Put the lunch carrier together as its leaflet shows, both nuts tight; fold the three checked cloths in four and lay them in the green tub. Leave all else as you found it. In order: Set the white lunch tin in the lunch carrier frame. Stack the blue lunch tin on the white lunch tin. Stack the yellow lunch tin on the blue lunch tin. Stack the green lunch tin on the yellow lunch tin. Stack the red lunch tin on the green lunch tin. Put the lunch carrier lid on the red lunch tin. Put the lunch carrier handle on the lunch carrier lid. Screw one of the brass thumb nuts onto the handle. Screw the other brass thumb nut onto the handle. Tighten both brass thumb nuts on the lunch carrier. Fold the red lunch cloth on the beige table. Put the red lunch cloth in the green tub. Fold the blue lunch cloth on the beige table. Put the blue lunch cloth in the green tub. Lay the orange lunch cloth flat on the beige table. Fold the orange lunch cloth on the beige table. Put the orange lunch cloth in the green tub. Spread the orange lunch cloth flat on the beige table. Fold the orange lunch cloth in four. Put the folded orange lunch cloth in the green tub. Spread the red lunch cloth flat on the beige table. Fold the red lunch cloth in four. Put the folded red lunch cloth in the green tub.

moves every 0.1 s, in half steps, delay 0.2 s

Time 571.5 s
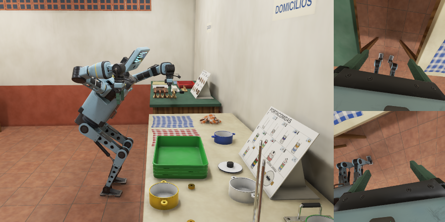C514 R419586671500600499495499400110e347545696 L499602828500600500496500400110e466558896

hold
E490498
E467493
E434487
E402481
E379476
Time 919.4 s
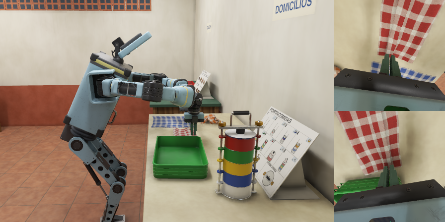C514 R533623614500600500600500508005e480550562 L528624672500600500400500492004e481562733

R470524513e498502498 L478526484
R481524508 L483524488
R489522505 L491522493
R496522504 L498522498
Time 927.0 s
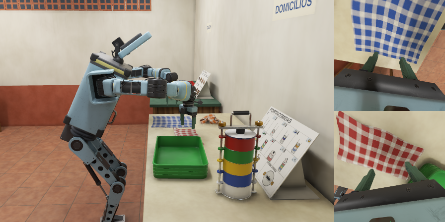C514 R529616633500600500559500419085e486547571 L503611755500600499400500496060e445551806

R498506520500534500500 L499500514
R500506520500534500500
R500506520500536500500
R500506520500536500500e507498515
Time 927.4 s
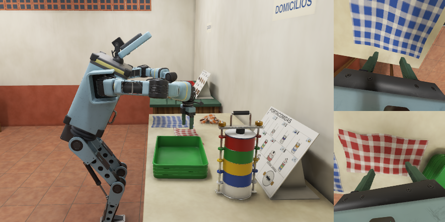C514 R529617637500600500536500407085e487548574 L503611759500600500400500496060e443551807

R498506518500530500500e507494515
R498504516500524500500
R499504510502518500500
R501502506502512500500 L500500500500502500500
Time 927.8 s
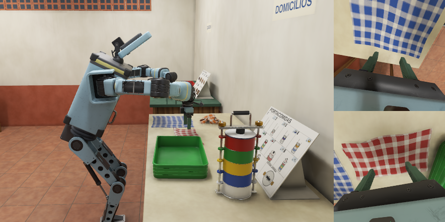C514 R528619641500600499513499401085e489548578 L503611759500600500400500496060e443551807

hold
hold
hold
R500506500
R500514500
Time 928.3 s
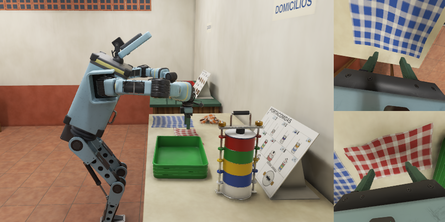C514 R529619642500600500508500400085e489548578 L503611759500600500400500497060e443551807

R500526500500498500500
R500536500500496500500
R500542500500496500500
R500544500500496500500
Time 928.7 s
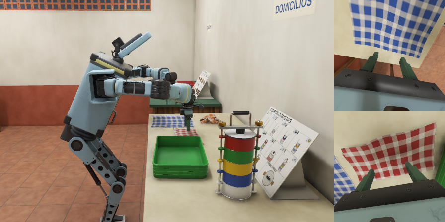C514 R529623642500600500509500400085e489550578 L503611759500600500400500497060e443551807

R500540500
R500532502
R500522500
R500516500
